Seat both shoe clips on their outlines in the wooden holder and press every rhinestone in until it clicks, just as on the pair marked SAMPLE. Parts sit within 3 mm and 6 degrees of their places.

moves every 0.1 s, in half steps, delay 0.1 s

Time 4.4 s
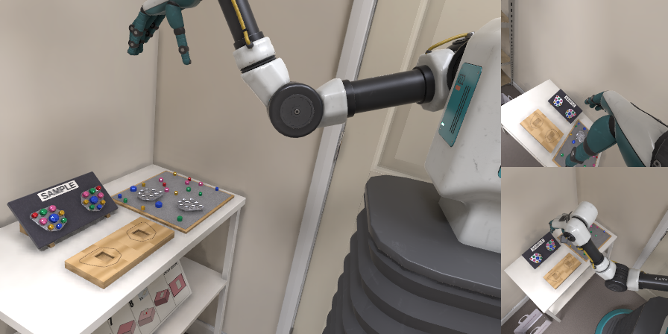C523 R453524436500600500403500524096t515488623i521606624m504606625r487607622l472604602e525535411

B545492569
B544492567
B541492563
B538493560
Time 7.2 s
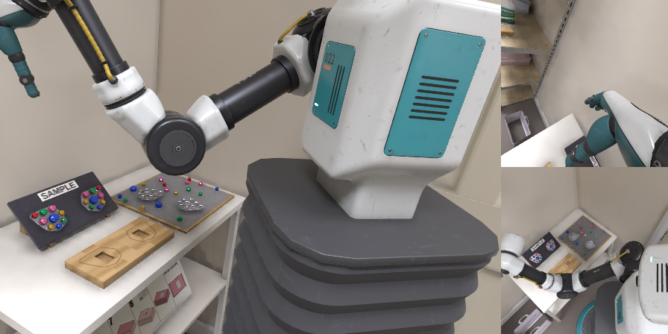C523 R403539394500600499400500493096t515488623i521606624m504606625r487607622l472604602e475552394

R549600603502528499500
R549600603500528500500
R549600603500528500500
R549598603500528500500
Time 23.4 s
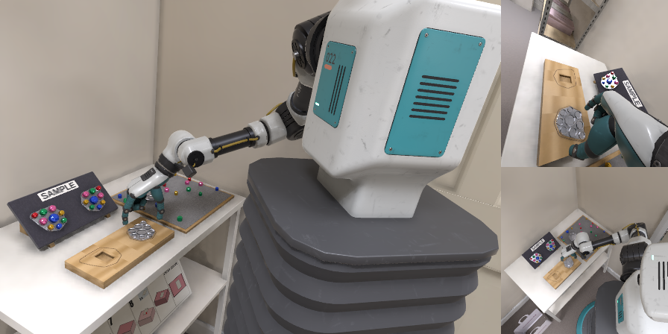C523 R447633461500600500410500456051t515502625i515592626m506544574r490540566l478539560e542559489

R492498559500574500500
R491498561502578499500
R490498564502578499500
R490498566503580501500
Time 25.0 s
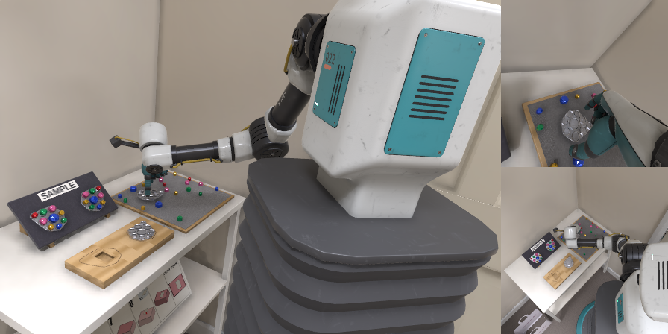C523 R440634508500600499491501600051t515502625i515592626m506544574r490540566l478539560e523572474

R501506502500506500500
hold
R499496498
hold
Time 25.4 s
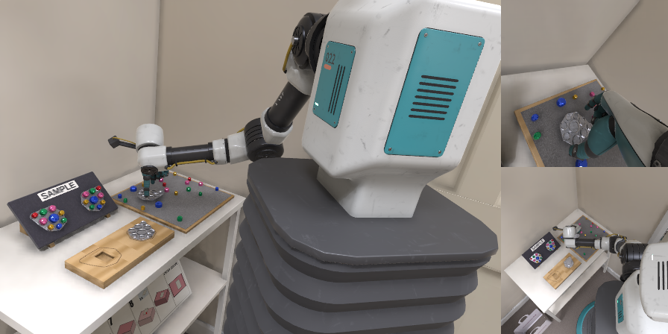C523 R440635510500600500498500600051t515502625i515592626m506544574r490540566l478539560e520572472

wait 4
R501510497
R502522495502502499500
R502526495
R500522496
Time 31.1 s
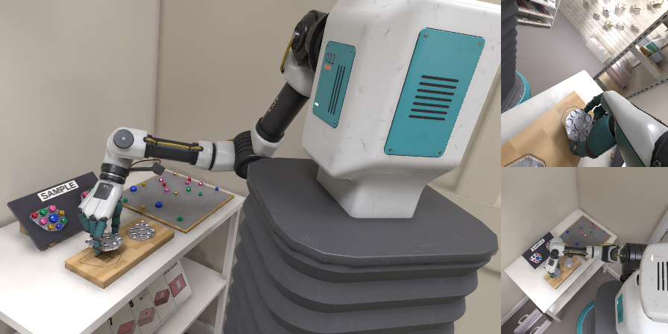C523 R433633430500600500486500401041t516508625i515583626m506544567r490542559l478541554e512579458

R500512487500486500500
R502518495
R503520497
R501512497
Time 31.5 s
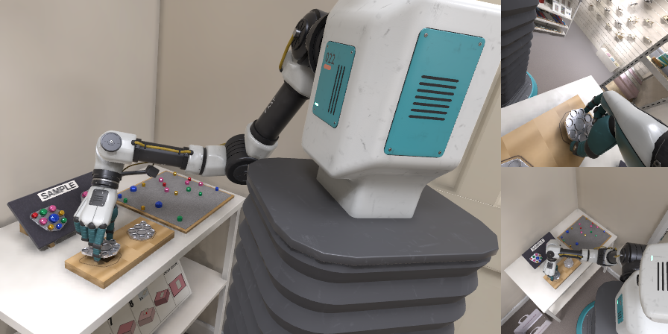C523 R433636427500600500498500400041t515508625i515583626m506544567r490542559l478541554e508579452

hold
hold
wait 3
R503496501
hold
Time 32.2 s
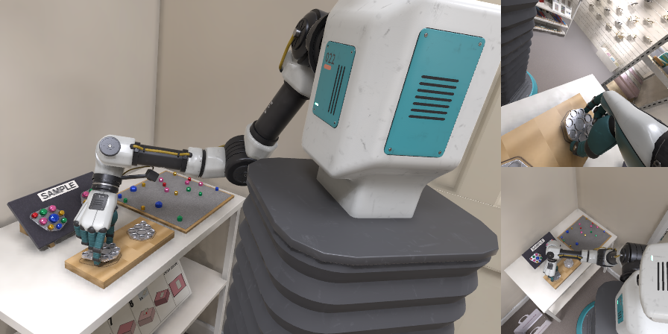C523 R433638426500600500498500400041t515508625i515583626m506544567r490542559l478541554e508580452

hold
hold
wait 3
R500500496
R499502494
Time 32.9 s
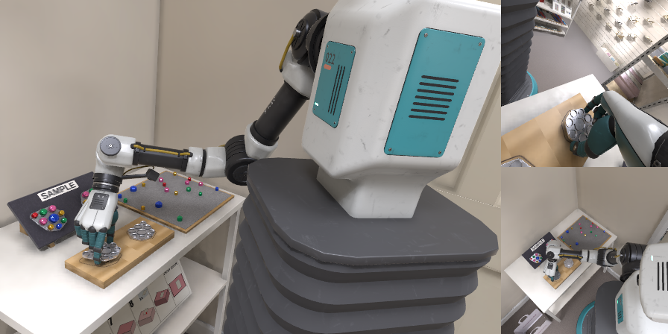C523 R433638427500600500498500400041t515508625i515583626m506544567r490542559l478541554e509580452

R498504495
R499504498
hold
R502500499
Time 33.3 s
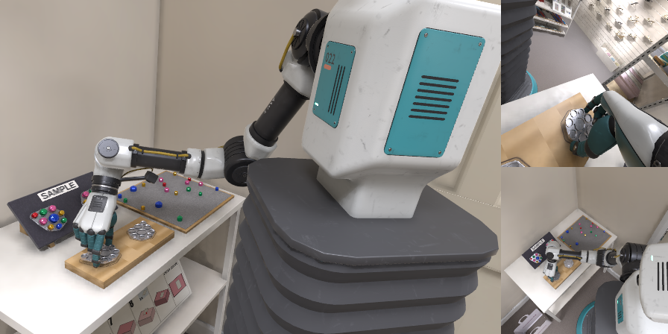C523 R433639426500600500498500400041t515508625i515583626m506544567r490542559l478541554e508580451

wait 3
Rt500503500i500497500
Rt500499500i500499500
Rt500498500i500502500
Rt500496500i500505500
hold
Rt500498500
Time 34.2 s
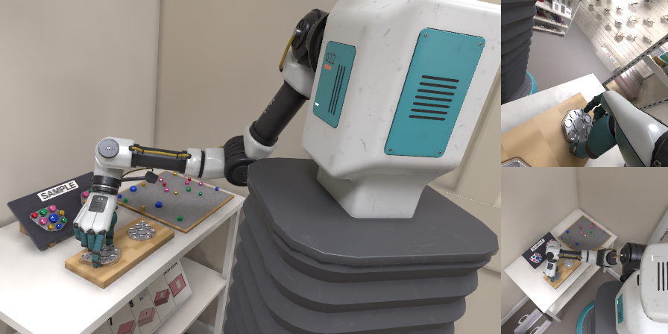C523 R433639426500600500498500400044t515505625i515584626m506544567r490542559l478541554e508580451

Rt500501500i500503500
Rt500501500
hold
Ri500502500
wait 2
R501492497
R501482497i501502500
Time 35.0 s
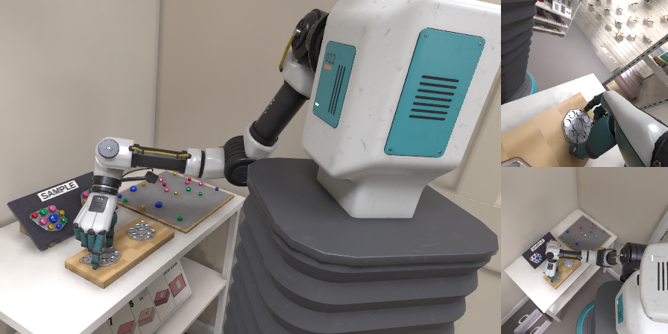C523 R433639426500600500498500400047t515504625i515588626m506544567r490542559l478541554e508580451

R502470499i500502500m500500502r500500502l500500501
R502464499t500499500i500501500m500500505
R502472499m500500506l500500502
Rr500500502l501498503
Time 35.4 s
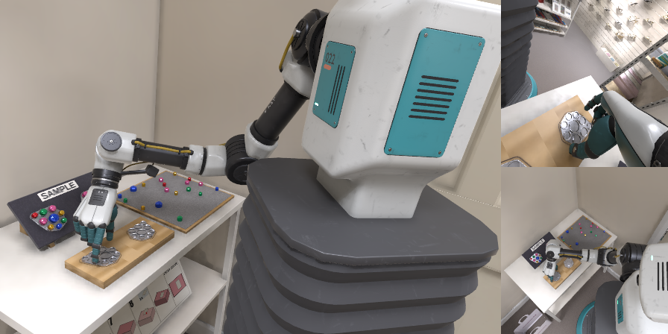C523 R433634426500600500498500400048t515504625i515590626m506544570r490542561l478541555e509579452

Rm500500503l501498503
Rr500500502l501499503
Rr500500502l500500502
hold
Rr500499501
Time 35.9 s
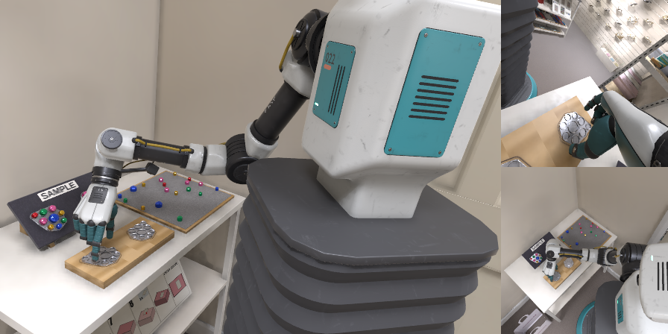C523 R433633426500600500498500400048t515504625i515590626m506544574r490541564l478539559e509579453

Rr500499501
hold
Rr500499501
hold
Rr500500501
R502498499t500505500i500496500
R507498510500506500500t500511500i500490500
R513498525500514500500i500490500
R525500550503526501500t500510500i500490500
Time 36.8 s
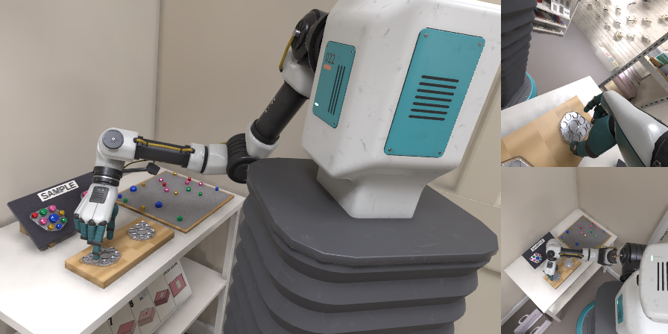C523 R433633427500600500496500400038t515511625i515583626m506544574r490540566l478539559e509579454

R533500573500538500500t500509500i500489500
R536500598500550500500t500509500i500488500
R533498617500562500500t500509500i500493500
R521498629500570500500t500505500i500496500
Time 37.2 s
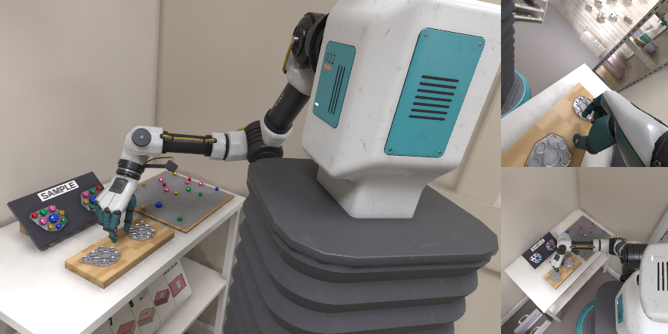C523 R439634444500600500468501405020t515522625i515570626m506544574r490540566l478540559e520574471

R509498635501574502500t500504499i500493498m500500499r500500499
R488498637501578502500t500503500i500497500m499500500r500500499
R469496635501578502500t500503499i500496499m500500499
R450496631501578502500t500502500i500501500m500500501r500500501
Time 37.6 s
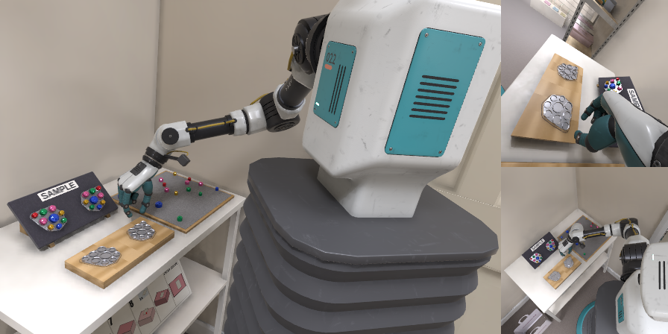C523 R439634471500600500425500434012t516527624i516565625m506544574r490540566l478539559e529556491

R435498622501574502500
R428498608501568502500
R429498590502558499500
R444502561502542499500
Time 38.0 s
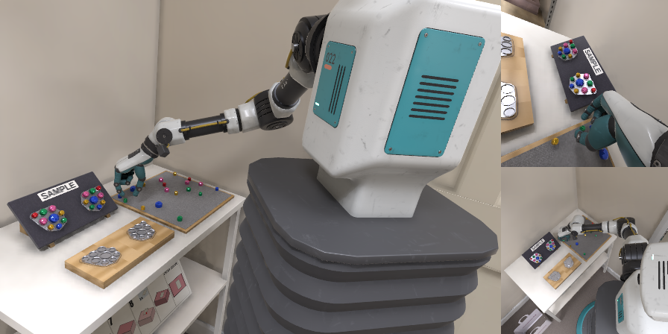C523 R427633495500600499403500477011t516529624i516565625m506544574r490540566l478540559e525555491

R459506536503528501500
R475512518503516501500
R488514508
R496510502502502499500
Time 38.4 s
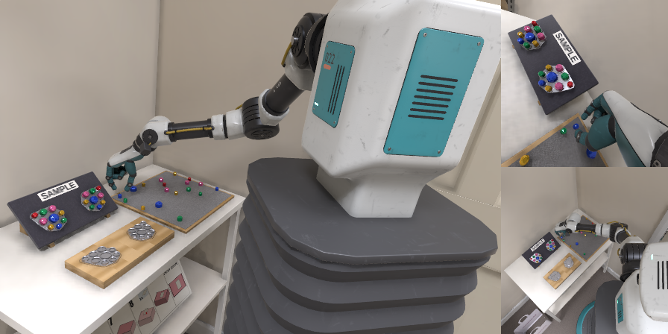C523 R419635502500600500400500495011t516529624i516565625m506544574r490540567l478540559e517561484

hold
hold
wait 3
R502496495
hold
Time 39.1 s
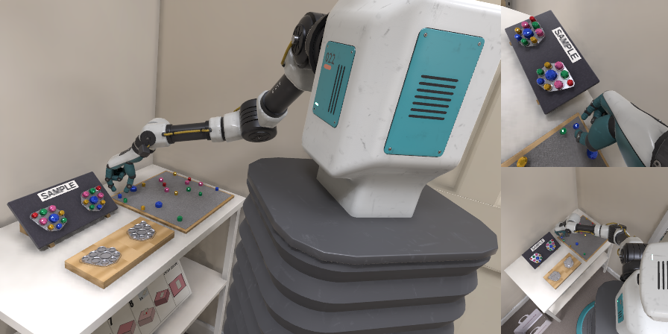C523 R419637503500600500400500495011t516529624i516565625m506544574r490540567l478540559e516562483

R500496496
hold
hold
hold
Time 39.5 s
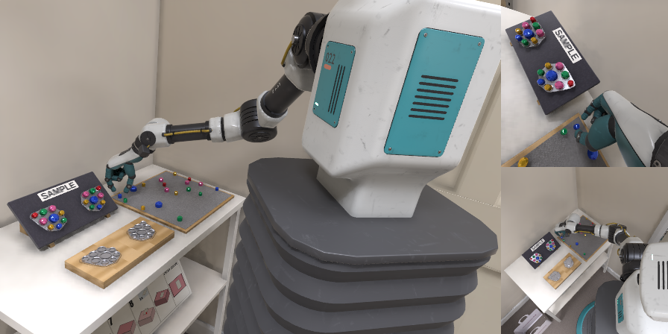C523 R419637502500600500400500495011t516529624i516565625m506544574r490540567l478540559e516562482

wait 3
R501506497
R502518499
R502520499
R501514497
hold
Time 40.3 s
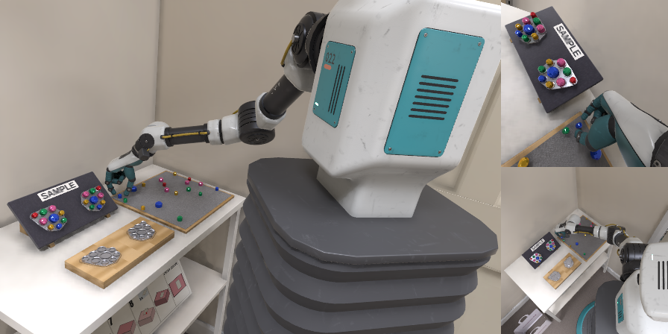C523 R419640503500600500400500495011t516529624i516565625m506544574r490540567l478540559e514564481

R501500497
hold
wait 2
Rt500504500i500497500
hold
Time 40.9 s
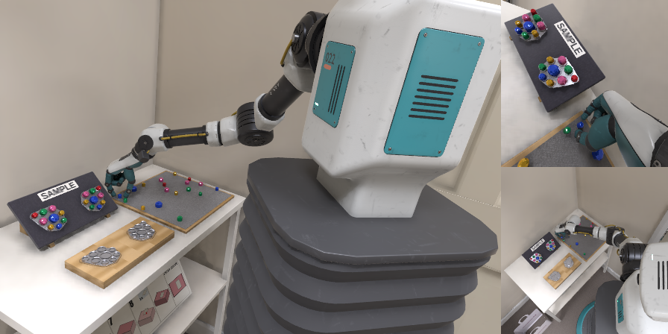C523 R418641503500600500400500495011t516529624i516565625m506544574r490540567l478540559e514564480

Rt500504500i500497500
Rt499504500i500496500
Rt499504500
Rt499504500i500496500
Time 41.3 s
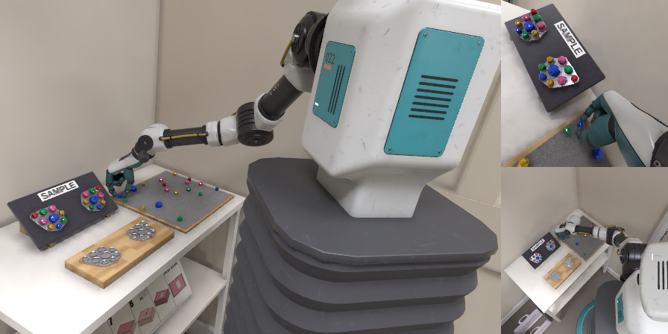C523 R418641503500600500400500495005t516533624i516562625m506544574r490540567l478540559e514564480

Rt500504500i500496500
Rt500502499i500498499r500500499
Rt501506498i501494498m500500498r500500498l501500499
Rt502510496i502491496m500500497r500500497l501500497
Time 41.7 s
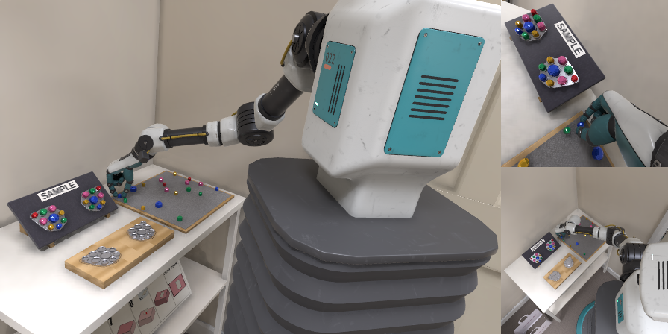C523 R419641503500600500400500495001t515535624i516559625m506544574r490540566l478539559e514564480

Rt502511497i502490497m500500497r500500497
Rt501511497m500500497r500500497l501500498
Rm500500497r500500497l500500498
Rm500500497r500500497l500500498
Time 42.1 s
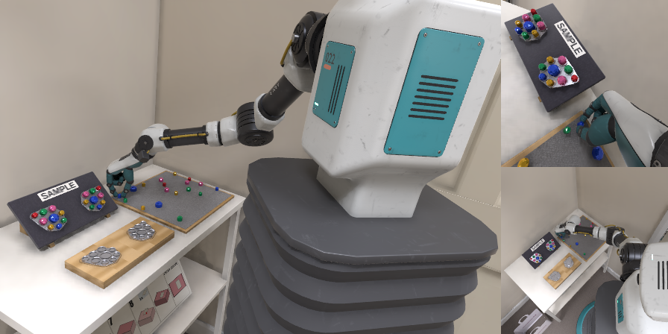C523 R419641503500600500400500495000t515537624i516559625m506544571r490540563l479540556e514564480

Ri501489496m500500497r500500497l500500498
R501494497
R501488497m500500497r500501497l500501498
R503478497
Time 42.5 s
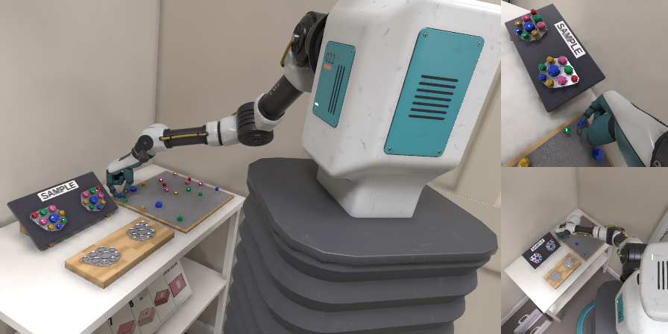C523 R418641502500600500400500495000t515537624i516559625m506544567r490540559l479540554e514564480

R506472493i502490497m500500497l500501498
R508468488
R516470477m500501498r500501499l500501499
R525476464
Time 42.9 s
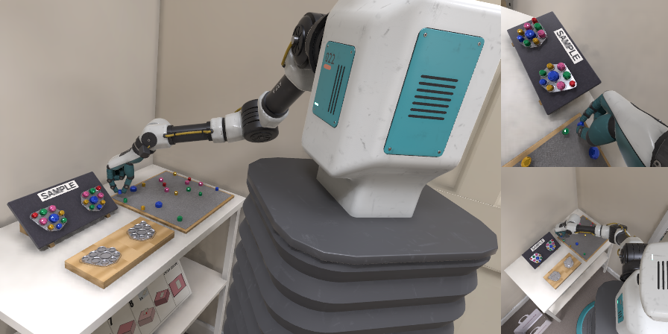C523 R419636501500600500400500495000t515537624i516559625m507544564r490541557l478541552e517563483

R544486438t501508497i501491497m500501499r499501499
R559494412t501505498i500495498r499502499
R571496395t501506498i501494498r500501500
R575498389t501508498i501493498r500501500
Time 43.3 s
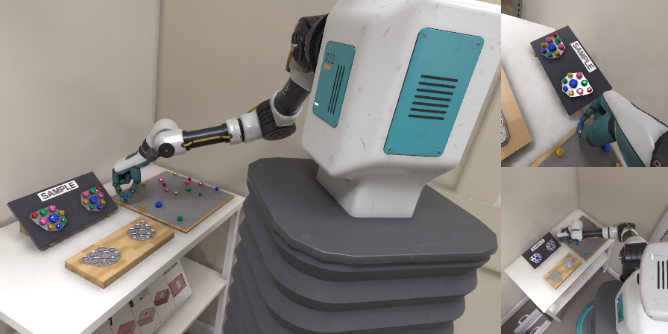C523 R429634488500600501400500495001t515536624i516559625m507545563r490542556l478542551e528561487

R575498389t501509497i501492497
R571498391t501510497i501490497
R566496399
R560496409
